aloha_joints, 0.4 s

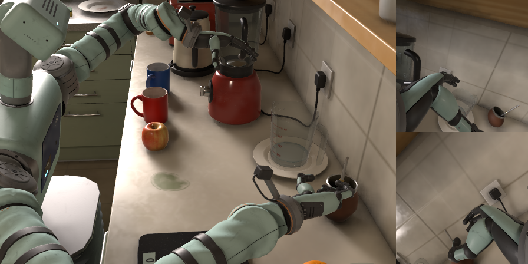R joints 69 77 -51 96 -133 9 -55, 676 -227 194, 39 92 -8, 92 -40 0, 22, tips 13 15 90, 13 63 91, 5 36 62. L joints 103 76 -56 122 80 -79 158, 558 110 287, 47 -73 -50, -84 -54 0, 81, tips 12 19 99, 18 -97 99, 3 -97 101. Torso joints 179. Camera 398 -844 684, 6 85 -52, 100 -7 0
[1.791, 1.323, -0.980, 2.132, 1.403, -1.385, 2.754, 1.00, 0.012, 0.019, 0.099, 0.018, -0.097, 0.099, 0.003, -0.097, 0.101, 1.200, 1.343, -0.888, 1.676, -2.315, 0.152, -0.968, 0.27, 0.013, 0.015, 0.090, 0.013, 0.063, 0.091, 0.005, 0.036, 0.062, 0.179]

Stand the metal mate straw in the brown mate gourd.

[1.791, 1.320, -0.981, 2.130, 1.402, -1.385, 2.754, 1.00, 0.012, 0.019, 0.099, 0.018, -0.097, 0.099, 0.003, -0.097, 0.101, 1.198, 1.448, -0.898, 1.750, -2.255, 0.122, -0.948, 0.27, 0.014, 0.015, 0.090, 0.014, 0.063, 0.091, 0.005, 0.036, 0.062, 0.179]
